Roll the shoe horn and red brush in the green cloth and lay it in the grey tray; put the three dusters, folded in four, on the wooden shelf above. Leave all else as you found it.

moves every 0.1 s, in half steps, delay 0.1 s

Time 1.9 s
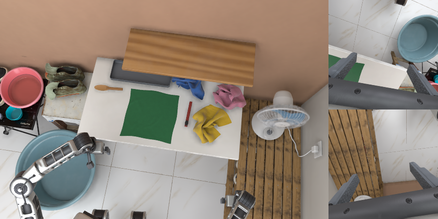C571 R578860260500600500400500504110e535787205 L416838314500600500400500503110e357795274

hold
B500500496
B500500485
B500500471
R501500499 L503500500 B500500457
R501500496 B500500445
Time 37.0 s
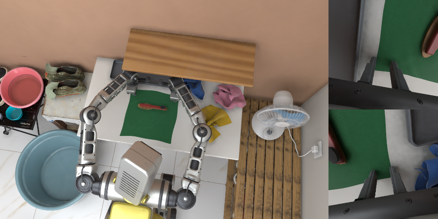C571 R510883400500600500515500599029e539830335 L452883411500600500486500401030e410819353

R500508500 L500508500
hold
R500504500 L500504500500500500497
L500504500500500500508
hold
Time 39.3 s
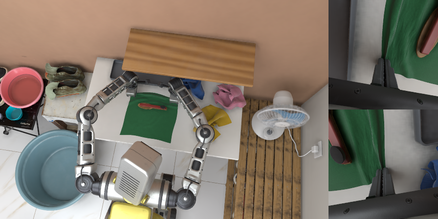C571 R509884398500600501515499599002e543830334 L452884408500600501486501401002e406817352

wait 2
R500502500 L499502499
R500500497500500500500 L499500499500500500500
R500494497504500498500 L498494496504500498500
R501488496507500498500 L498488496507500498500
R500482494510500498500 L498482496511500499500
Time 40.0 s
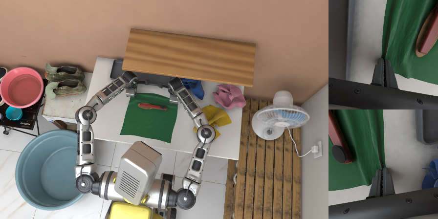C571 R509884397500600502515498599002e544829333 L451884407501600502486502401002e405816352

R501480493513500498500 L498480493514500499500
R500478492515500498500e530476482 L497478492515500498500
R499478489518500498500e533478481 L497478489517500496500
R498480485518500498500e534484480 L497480486518500498500
R499480483518500498500 L496482483518500498500
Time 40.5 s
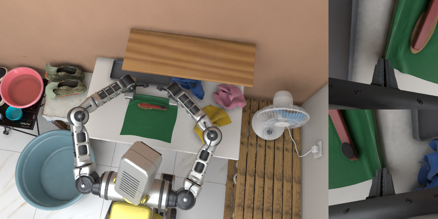C571 R509878395502599515515485598002e551825329 L451879405502599515486515402002e398810349

R499484483520500496500 L495486482518500498500
R498486482520500496500 L495488482521500498500
R499490480520500496500 L496492480521500498500
R499494483518500498500 L496496480518500498500
R499496483518500498500 L496498480518500498500e473496489
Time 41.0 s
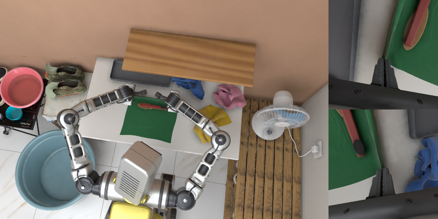C571 R508874389505594534514465593002e561821323 L450875399505594535486535407002e389801343

R499498483520500496500 L496500483520500496500
R499498483520500496500 L496500483520500496500
R499498483520500496500 L498500482518500498500e480500492
R498498485520500496500 L496500480518500498500e476512497
R498500485520500496500 L495502482521500498500e479510497
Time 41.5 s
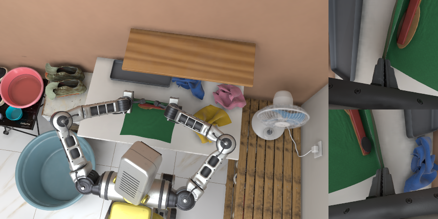C571 R508873385508586551513449585002e565821320 L449874394508586551488552415002e382802341

R498504485518500498500 L495504485521500498500
R498506485518500498500 L496506483520500499500
R498508485520500496500 L496510483518498498500
R498510485520502496500 L496512483518498498500e492520506
R499512486518502498500 L497512486518500498500e489530509
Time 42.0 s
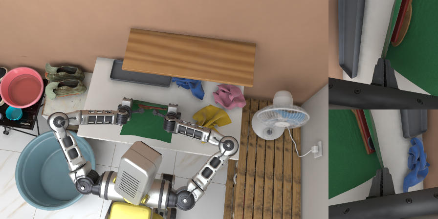C571 R507874381510575566511434574002e568823318 L448876390510575566489567426002e379804341

R501512487517500496500 L497512489517500499500e491530510
R501510490514500497500 L498512490514500499500
R500510492510500498500 L498510493510500498500
R500508494507500498500 L498506496507500498500
R500506497 L499504499
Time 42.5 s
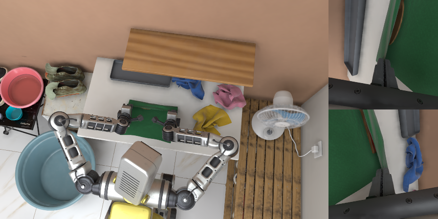C571 R507877378511566574510425565002e568825318 L448879387511566575490575435002e378809343

L499504499503500500500
hold
hold
R500500500501500501500
hold
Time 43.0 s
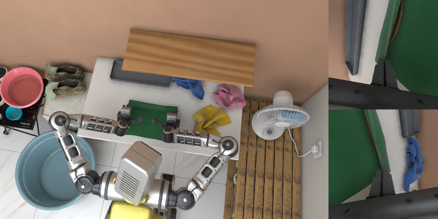C571 R507878378511565575509424564002e568826318 L448879387512564576491577437002e378810343

hold
R501500499
L500500497
R501502496 L498500496
R500504494 L500502494
R500504494 L498502496
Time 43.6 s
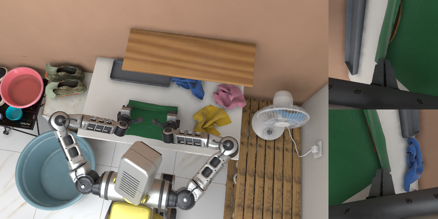C571 R506878377511564576510423564002e569826318 L448879386512564576491577437002e378810343

R500502497499500499505 L500502497500500500505
L499500499
R500500500500500500511 L499500499500500500513
hold
R500500500500500500505 L501500501500500500505
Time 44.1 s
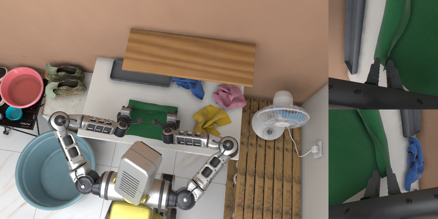C571 R506879377511565576510424564015e568826318 L448880386511564576491577437015e378811343

hold
L501500499
R500498497 L500498497499500501500
R498496496 L498496496
R498494490497500500500 L498494493497500500500
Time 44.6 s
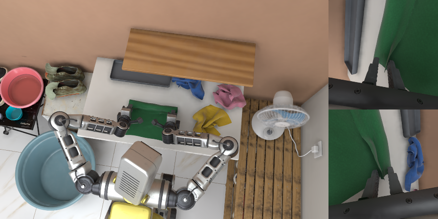C571 R506878376511565575510424564020e569826318 L448879385511564576490577436020e378810343

R498492487494500500500 L498492487494500500500
R498490482492500500500 L498490482492500500500
R496490478487500502503e498480496 L496490478489500501503
R494492473486500503500 L494490473486500503500
R493496469483500504500 L494494471483500504500
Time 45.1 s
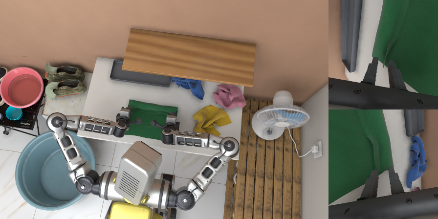C571 R506876372510570570510429569023e569824317 L447877381511570571490572431023e376808341

R494500468480500504500 L494496468480500504500e495480487
R493498466479500502503 L494498465478500504503e495480487
R493498464476500503500 L495498463476500503500e492484488
R493500464473500503500 L495498463473500503500
R493500464472500504500 L493500464472500504500
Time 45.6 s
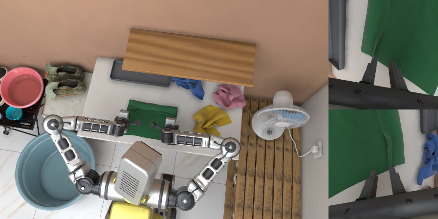C571 R504875362508583555512444582026e569820316 L445876372508583556488556418026e374803338

R493500464472500504500 L493500464472500504500
R493500464472500504500 L494498462472500504500
R493500464472500504500 L495498463472500504503
R493502464473500506500 L495502463473500506500
R491504465475500504500 L494506465475500504500
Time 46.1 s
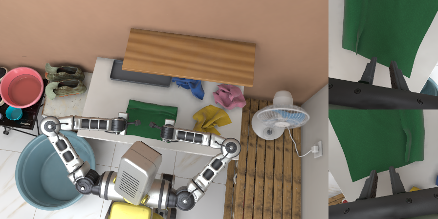C571 R502875353505595532514468594026e569819316 L444876362505594532486533407029e373802336

R493508466475500504500 L496508466475500504500
R493510466475500504500 L494510468475500504500
R494512468476500503500 L494512471478500504500
R494514471479500502500 L494512473479498502500
R495512476482500502500 L496512478482500502500e507502504
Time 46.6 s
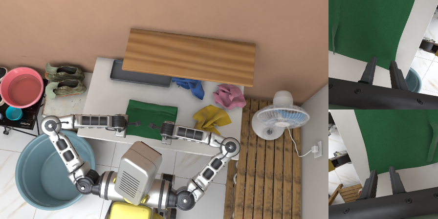C571 R500878343501599510514490598026e568821317 L442878353502599511485511402029e373804337

R496508483486500503500 L499510483485500502500e507500504
R498506487490500502500 L499506489490500502500e504504504
R498504493 L498504493
R500502497497500500500 L500502497497500500500
hold
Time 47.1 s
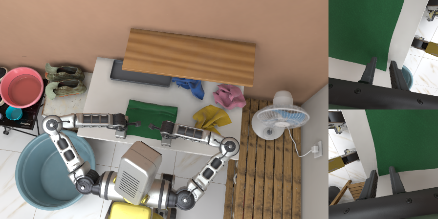C571 R499880340500600500515500599026e568823318 L442880349500600501485501401029e373805338

L500500500
R500500500
hold
R499502501 L499502501
R499506501 L499506504500500500497
R499510501 L497510506
R499512504 L496510507
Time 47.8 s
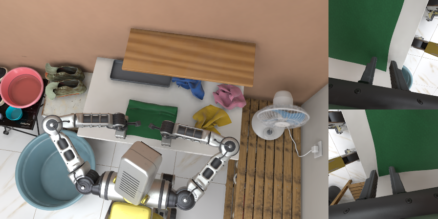C571 R499880340500600500515500599026e568823318 L442881350500600500486500401026e373806338

R499512504 L496510507
R499510501 L499510507
R499510499 L500510503
R500508500 L500510500
R500506500 L500508500
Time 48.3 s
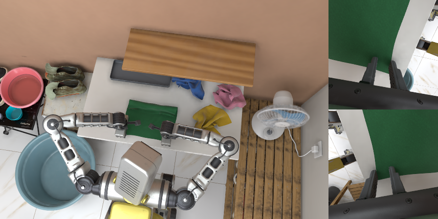C571 R499883340500600500515500599026e568825319 L441883351500600500486500401026e373807339

R500506500 L500506500
L500506500
hold
hold
R500504500500500500495 L500506500500500500496
R500504503
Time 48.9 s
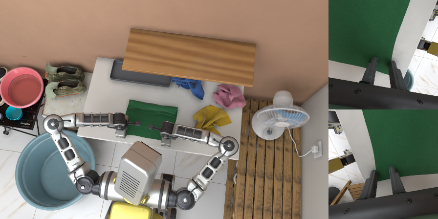C571 R499884340500600500515500599021e568825319 L441884351500600500486500401023e373808339

L500506503
hold
hold
R501504501500500500497 L499506501500500500496
L500506503
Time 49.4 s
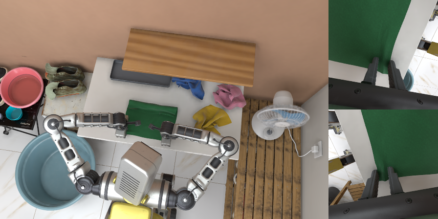C571 R499884341499600500515500599018e568825319 L441884351500600500485500401019e373808339

R500504503
hold
R501504501499500499496 L499506501501500501496
R501504501e496492502 L500506503
L500506503500500500500
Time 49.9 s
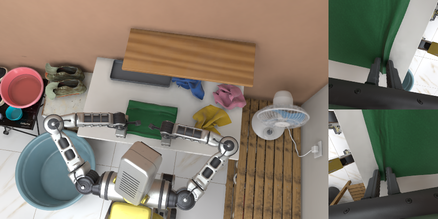C571 R499884341500600500515500599014e567825319 L441884352500600500486500401015e374808339

hold
hold
R501504501500500500496 L499506501500500500496
hold
R500504503 L500506503
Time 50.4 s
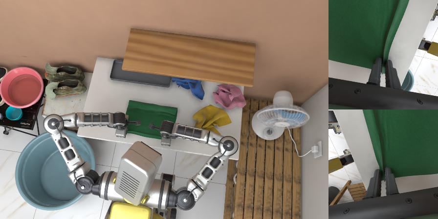C571 R499884341500600500515500599010e567824319 L441884352500600500485500401011e374808339

hold
R501504501500500500497 L500506503500500500497
R501504501500500500506
L499506501500500500503
hold
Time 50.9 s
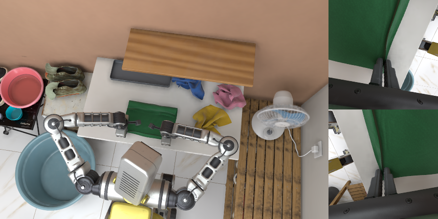C571 R499884342500600500515500599006e567824319 L441884352500600500485500401007e374808340

R501504501500500500497 L499506501500500500497
R500504503
R500504503500500500505 L500506503500500500505
hold
R500504500 L499506501
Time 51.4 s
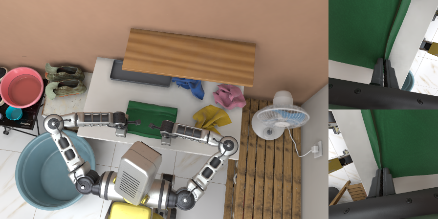C571 R499884342500600500515500599004e567824319 L442884352500600500485500401005e374808340

R500504500500500500495 L499506501500500500495
hold
L500506503
hold
hold
L499506501
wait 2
R501500501 L499504501501500501500
R500496503 L500498503
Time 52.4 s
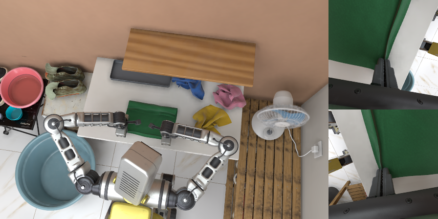C571 R499884342500600501515499599002e567824319 L442884353500600500485500401002e374808340

R502488504503502500500 L499490504503500500500
R502480504506500500500 L500480506507500498500
R502472507507500498500 L502472507508500500500
R502466510508500497500 L503466508508500500500
R503462514510500498500 L503462511510500498500
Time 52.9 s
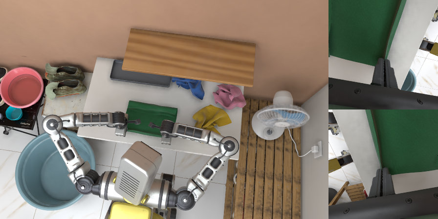C571 R499880343500600504515496599002e567822318 L442880354500600504485504401002e373806338

R503460514511500499500 L502460513513500498500
R504460517513500498500 L502458515513500498500e496476483
R504458520513500498500 L502460518513500498500
R504460522513500498500 L504460522513500498500
R505462524513500498500 L504462525513500498500
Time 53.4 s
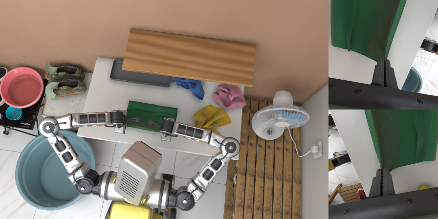C571 R500869347502599514515486598002e567817317 L442870357502599515486515402002e372801335

R504464525514500497500 L504464525513500498500
R504466528514500497500 L504466528514500499500
R504470531513500498500 L504470531514500499500
R507470534513500498500 L506472535514500499500
R507472536515500498500 L506474538514500497500
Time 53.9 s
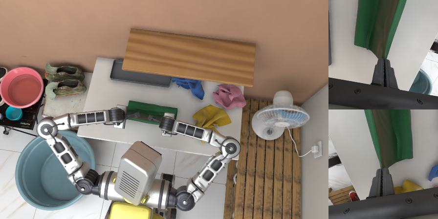C571 R501860354504596526514474595002e567813316 L444860365504596527486527405002e372798333

R508476539515500498500 L506476538514500497500
R506482541513500498500 L506482541513500498500
R506486541513500498500 L506486541514500499500e510492501
R508490542513500498500 L506490544514500499500
R509490543514500497500e497494500 L506490544513500498500
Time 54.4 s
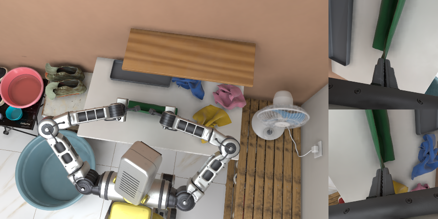C571 R503854365506592538514462591002e566811316 L445854375505592538486539409002e374797333

R508494545513500498500e496496502 L505496545513500498500
R508496545511500499500 L506498544513500498500
R508502542510500498500 L506502544510500498500
R506506544510502498500 L506506544508500500500
R506512544507502498500 L506512544507500498500
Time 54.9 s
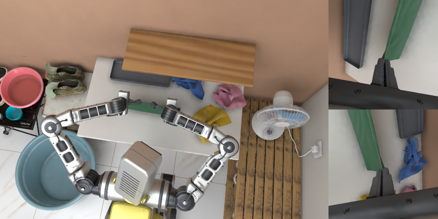C571 R505853378507587548513451586002e564812318 L447853388507587549487549414002e377798336

R508514542506500500500 L508514542506500500500
R509518541 L506518541
R508520539500500500500 L505520539500500500500
R506526535497500500500 L505526537497500500500
R506528532497500500500 L504530534496500502500
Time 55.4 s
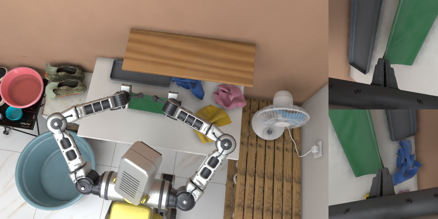C571 R507857388507586550513449585002e562815320 L449857398507586551487551415002e380801339

R507532531492500500500 L506532529492500500500e525512517
R506534529487500502500 L504536528487500502500
R504536525483500504500 L504536525485500502500
R504536520482500502500 L502536521482500502500
R504534517479500502500 L502532515480500504500
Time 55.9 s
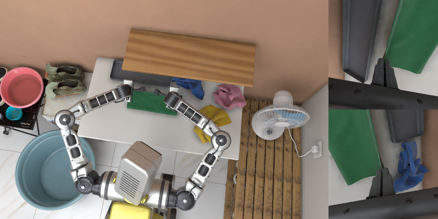C571 R508865396506591542514458590002e558819325 L450866406506590542487543411002e387806345

R503532514479500502500 L502532513478500504500
R502532510478500504500 L502532510478500504500
R502530507478500504500 L500532508478500504500
R503528506479500502500 L500530506480500504500
R502526504482500502500 L502526504482498502500
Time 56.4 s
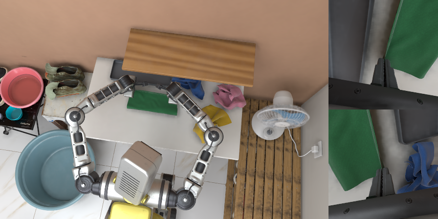C571 R509874400503597522514477596002e550824330 L451875410503597523485523404002e395813350

R501522501485500502500 L500520503485498502500
R501516501489500501500 L499516501487500502500
R500510500492500500500 L500512500493500502500
R500508500 L500508500496500502500
hold
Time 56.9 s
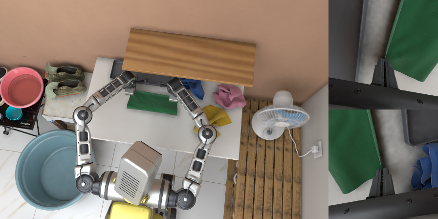C571 R509879400501600510514490598002e545827333 L451880410502599510486510402002e401818352

hold
hold
R501500501497502500500 L499500501499500501500
R502500504 L499500504497500500500
R500502506496500502500 L500502506496500502500
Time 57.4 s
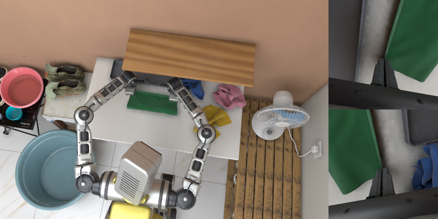C571 R509880400501600508515492598002e544828333 L451881411501600509486509401002e402818352

R502504507494498500500 L502504507494500500500
R503504508494500500500 L502504510494500500500
R503504511494500500500 L501502511493500502500
R502504510494500500500 L502502510494500503500
R502504510494500500500 L502504510496500502500
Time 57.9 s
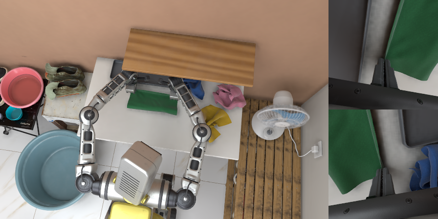C571 R509881403500600503515497599002e539828335 L452881413501600503485503401002e407821353

R502504507494500500500 L500502506496500502500
R500502503496500502510 L500500503497500500510
R501500501497500500506 L501500501497500500506
R500500503500500500503 L500500503500500500503
L500502503500500500500
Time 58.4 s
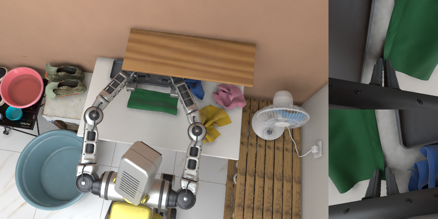C571 R510881404499600499515501599012e534829336 L452882414500600500486500401006e412823354

hold
hold
R500500503500500500505 L503498500500500500505
L501498501
hold
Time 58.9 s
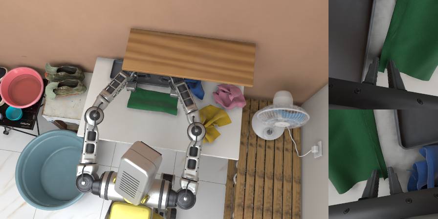C571 R510881405499600500515500599020e533830336 L452882415500600500486500401020e413824354

R500498500
R500494500 L500498500
R500490500501500499500 L499494499
R500486500 L497490500
R503482500504500498500 L497488500503500500500
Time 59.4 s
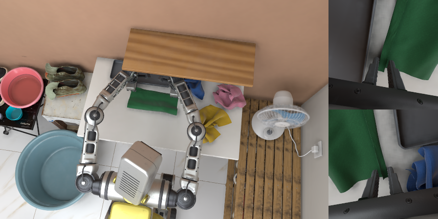C571 R510880405500600500515500599020e533829336 L452881415500600500486500401020e413823354

R504480498506500500500 L499486501
R510478492507502501500 L500484500503500500500
R515478487510504501505 L500482500504500498503
R526478472511508502500 L500482494506500500500
R533478457513510504509 L502484489508500500507
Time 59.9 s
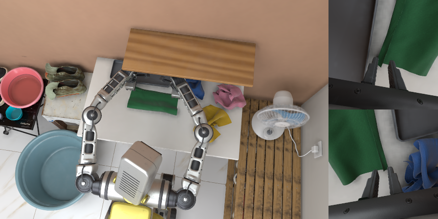C571 R512874402500600507517493598025e541826334 L451877415501600504486504401023e411821353

R540478447514512505500 L509486476510500498500
R540480441513514506503 L513486465510500498509
R538480443507516507500 L516486458510500498500
R534480447503516506503 L518490457510500498506
R533480449503516506500e549490455 L518494460
